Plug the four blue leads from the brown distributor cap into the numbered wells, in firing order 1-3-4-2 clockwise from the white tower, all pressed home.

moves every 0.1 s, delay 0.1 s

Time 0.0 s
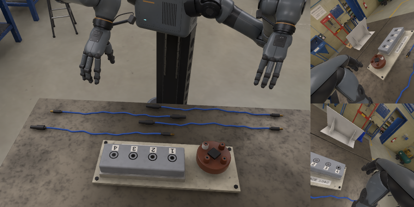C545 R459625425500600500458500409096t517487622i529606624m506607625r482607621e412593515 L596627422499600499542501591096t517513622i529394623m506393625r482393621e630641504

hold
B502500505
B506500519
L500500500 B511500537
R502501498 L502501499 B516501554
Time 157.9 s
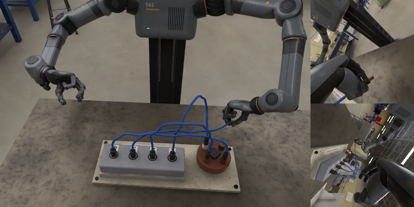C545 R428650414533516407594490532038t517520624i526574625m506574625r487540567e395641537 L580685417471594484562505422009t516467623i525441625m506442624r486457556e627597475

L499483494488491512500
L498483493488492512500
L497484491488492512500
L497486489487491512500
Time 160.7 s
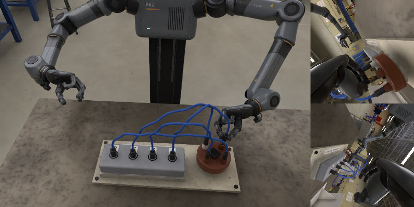C545 R428650415533516407594491532038t517520624i526574625m506574625r487540567e395641537 L565669386460519410591501459009t516467623i525442625m506442624r486457556e635606485

hold
L500500500
hold
hold
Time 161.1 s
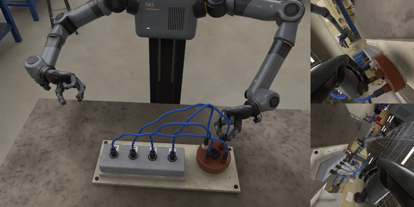C545 R428650414533516407594491531038t517520624i526574625m506574625r487540567e395641537 L565670387460519410591501459009t516467623i525442625m506442624r486457556e635606485

L500501499
L500502499
L500503500
L500503500
L500504500
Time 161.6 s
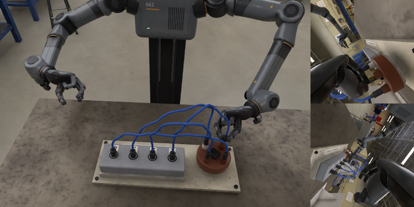C545 R428650414533516407594491531038t517520624i526574625m506574625r487540567e395641537 L565671386460519410591501459009t516467623i525442625m506442624r486457556e635607485

L500504500
L500504500
L501505500
L500505500
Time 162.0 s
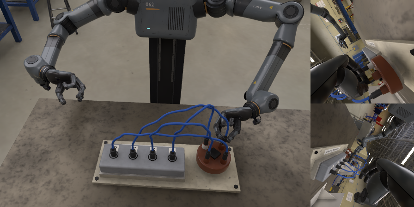C545 R428650415533516407594491532038t517520624i526574625m506574625r487540567e395641537 L565672386460519410591501459009t516467623i525442625m506442624r486457556e635608484

hold
hold
hold
L501505499
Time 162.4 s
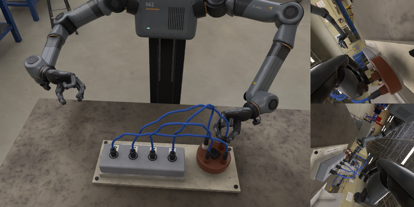C545 R428650415533516407594491532038t517520624i526574625m506574625r487540567e395641537 L565672386460518410591501459009t516467623i524442625m506442624r486457556e635608484

L501507499
L501509500e498500497
L501509499
L501507499
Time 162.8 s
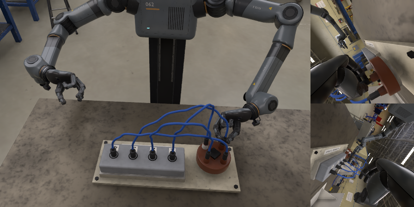C545 R428650415533516407594491532038t517520624i526574625m506574625r487540567e395641537 L565674387460518410591501459009t516467623i524442625m506442624r486457556e634608484

hold
hold
Lt509464482
L502506499
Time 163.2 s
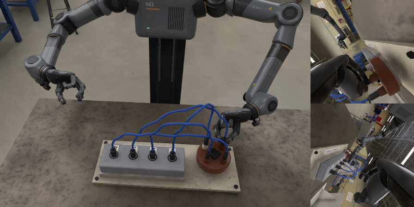C545 R428650415533516407594491531038t517520624i526574625m506574625r487540567e395641537 L564674387460518410591501459009t515467623i524442625m506442624r486457556e634608483

L502509499501500499500
L501511499
L501514499
L502515499
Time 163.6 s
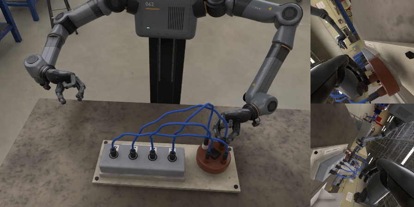C545 R428650415533516407594491532038t517520624i526574625m506574625r487540567e395641537 L564674387460517410591500459009t515467623i524442625m506442624r486457556e634609483

hold
Lt506464482
hold
hold
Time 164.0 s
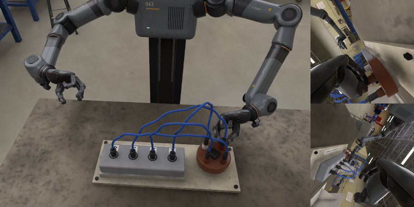C545 R428650415533516407594491532038t517520624i526574625m506574625r487540567e395641537 L564675387459517410591500459009t514467623i524442625m506442624r486457556e634610483

L502507498
L502503498
L502499498
L502496498
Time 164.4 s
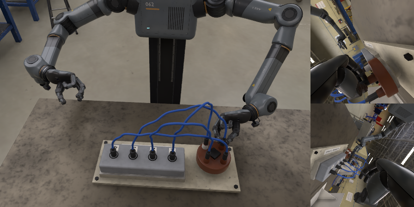C545 R428650415533516407594490531038t517520624i526574625m506574625r487540567e395641537 L564675387460518410591500459009t514467623i524442625m506442624r486457556e634609483

L502495498
hold
hold
hold
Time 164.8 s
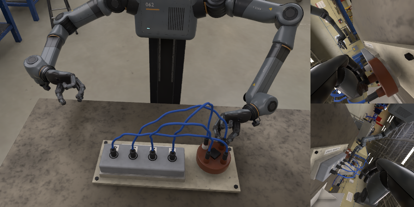C545 R428650414533516407594490531038t517520624i526574625m506574625r487540567e395641537 L565675387460520411591500459009t516467623i525442625m506442624r486457556e634608483

L500498499t503479492i499512495m500511495
L499500500t500498500i500501500m500501500
Lt500501500i500499500m500499500
L501499502t500501500i500498500m500498500
L506495515t500501499i500498499m500498499
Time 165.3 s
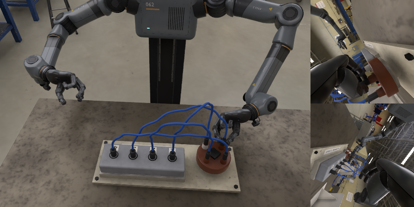C545 R428650414533516407594491532038t517520624i526574625m506574625r487540567e395641537 L564675387460519410591500459013t515469623i525440625m506440625r486457556e634609483

L513489530t500502499i500498499m500498499
L517483541t500507500i501492500m500493500r500501503
L516478544t501511501i501487501m500488501r500501505
L514475544r500501505
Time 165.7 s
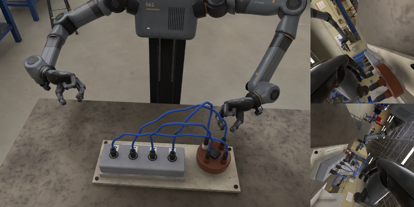C545 R428650414533516407594491532038t517520624i526574625m506574625r487540567e395641537 L570670400460519410591500460021t516473623i525435624m506435624r486457558e638602493

L512473542m500493500r500501505
L511472542r500501505
L511471541r500501504
L511472539500500501500r500501503
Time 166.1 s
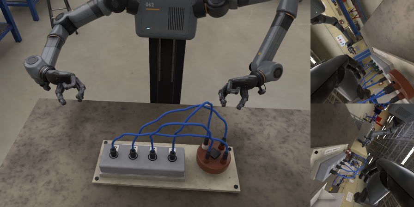C545 R428650414533516407594490532038t517520624i526574625m506574625r487540567e395641537 L576658418460519410591500460038t516480624i526426625m506426625r487459564e641589511

L510475536r500501502e489476539
L507480529e489482534
L505484522
L504492512
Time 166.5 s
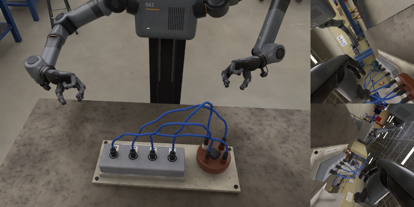C545 R428650415533516407594490532038t517520624i526574625m506574625r487540567e395641537 L579648433461519410592500460038t516481624i526426625m506426625r487460567e636578528

L502497504
hold
hold
hold
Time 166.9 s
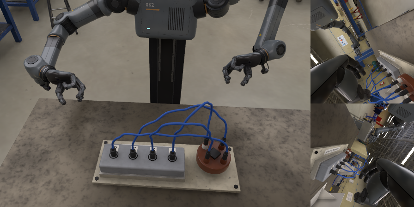C545 R428650414533516407594491531038t517520624i526574625m506574625r487540567e395641537 L580647435460519410591500460038t516481624i526426625m506426625r487460567e635576532

hold
hold
hold
hold
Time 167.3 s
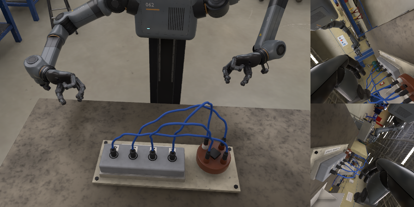C545 R428650415533516407594491531038t517520624i526574625m506574625r487540567e395641537 L580647435460519410591500459038t516481624i526426625m506426625r487460567e635576532

hold
hold
hold
hold
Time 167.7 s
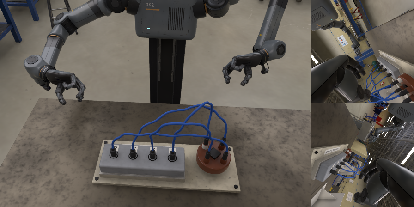C545 R428650414533516407594491531038t517520624i526574625m506574625r487540567e395641537 L580647435460519410591500459038t516481624i526426625m506426625r487460567e635576532

done
